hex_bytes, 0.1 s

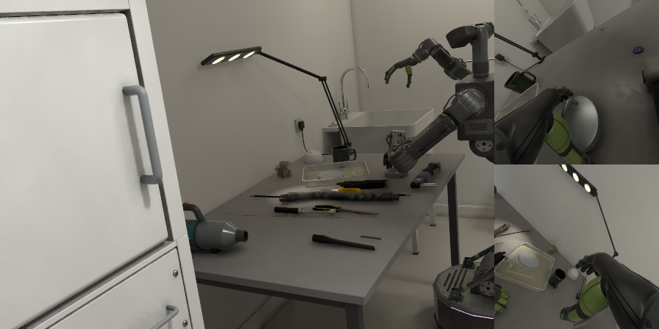R 700 291 2484, -29 95 10, -91 -31 28, 85, tips 15 -3 124, 21 97 125, 4 97 125, -12 97 121, -28 98 106. L 628 696 2338, 0 100 0, -2 0 -100, 96, tips 15 26 115, 21 -120 116, 4 -119 117, -12 -120 113, -28 -117 93. Base. Camera 713, -3 23 97, 99 14 0

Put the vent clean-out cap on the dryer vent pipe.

8008008008008008001DA8008008008008008008008008008008008008008008007FF7FF80F800800800000800800800800800800800800800800800800800800800800800800
